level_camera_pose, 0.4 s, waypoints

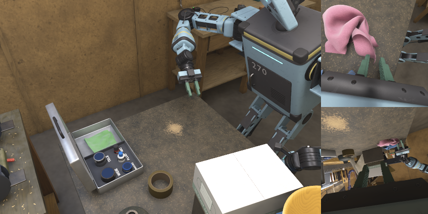R 160 758 993, 20 42 -88, 98 0 21, 32. L 450 905 668, -38 82 43, 75 0 66, 26. Base. Camera 930, 0 65 76, 100 0 0
R540689498520542412598500521032 L612726417462582543575500566026 B500500500

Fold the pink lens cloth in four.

L612726417463582543576500565020
